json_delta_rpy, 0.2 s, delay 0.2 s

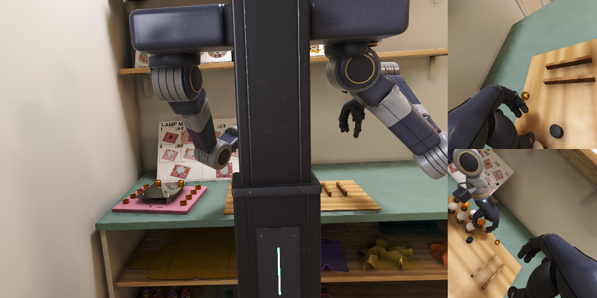R 417 -311 254, 14 4 -99, 96 26 14, 50, tips 15 14 124, 24 79 126, 6 79 125, -10 41 66, -22 39 60. L 562 -130 85, 0 0 -100, -60 80 0, 34, tips 16 -22 124, 24 -71 125, 6 -71 125, -9 -40 66, -21 -39 60. Base. Camera -778 54 460, 98 6 -20, 5 -100 -6

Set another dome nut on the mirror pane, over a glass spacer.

{"right": {"position": {"x": 0.4, "y": -0.8, "z": -0.6}, "rotation": {"roll": -0.3, "pitch": 0.0, "yaw": 0.0}}, "left": {"position": {"x": 0.3, "y": -0.3, "z": -0.3}}, "base": {"forward": 9.7, "left": -34.9, "turn_left": 1.6}}
